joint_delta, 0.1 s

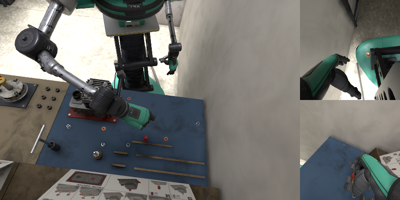R joints 71 37 -68 84 93 -63 -20, 530 -59 914, -19 8 -98, 47 88 -2, 12, tips 17 28 106, 17 67 107, 6 44 74, -10 40 66, -21 39 59. L joints -49 5 0 124 0 -75 34, 73 212 635, -60 -27 -76, -63 -43 65, 96, tips 15 12 123, 21 -106 124, 4 -106 125, -13 -107 122, -28 -104 102. Torso joints 269. Base. Camera 779 -118 1522, -46 16 -87, 23 97 6

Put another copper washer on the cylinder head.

R510401472407426553528500t500500500i500501501m500500500r500500500l500500500 L500500500500501500500500 B500500500
